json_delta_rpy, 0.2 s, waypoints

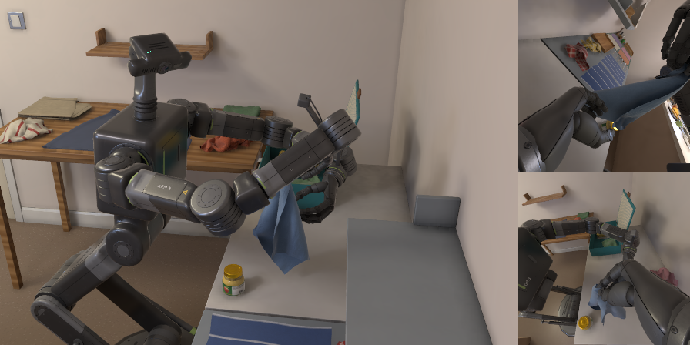R 449 -122 369, -69 4 -73, 21 96 -16, 0, tips 15 50 123, 22 57 127, 4 42 123, -12 47 122, -27 49 109. L 462 -12 201, -82 -54 -19, -57 76 32, 34, tips 15 -22 124, 21 -71 125, 4 -71 125, -13 -72 122, -28 -73 109. Base. Camera 644 -1337 951, -20 88 -44, 98 22 0

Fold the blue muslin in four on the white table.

{"right": {"position": {"x": 0.3, "y": 0.0, "z": -0.1}, "thumb": {"thumb_x": 5.6, "thumb_y": 32.9, "thumb_z": -21.3}, "index": {"index_x": -2.3, "index_y": -27.7, "index_z": -13.0}, "middle": {"middle_x": 1.8, "middle_y": -5.7, "middle_z": -3.6}, "ring": {"ring_x": -0.5, "ring_y": 0.4, "ring_z": 0.0}, "little": {"little_x": -0.3, "little_y": 0.3, "little_z": 0.0}}, "left": {"position": {"x": -4.5, "y": -9.0, "z": 0.3}, "rotation": {"roll": 0.8, "pitch": 4.0, "yaw": -3.8}, "thumb": {"thumb_x": 0.1, "thumb_y": -0.3, "thumb_z": 0.0}, "index": {"index_x": 0.0, "index_y": 0.4, "index_z": 0.0}, "middle": {"middle_x": 0.0, "middle_y": 0.4, "middle_z": 0.0}, "ring": {"ring_x": 0.0, "ring_y": 0.4, "ring_z": 0.0}, "little": {"little_x": 0.0, "little_y": -0.2, "little_z": 0.0}}, "base": {"forward": -0.1, "left": -0.1, "turn_left": 0.0}}
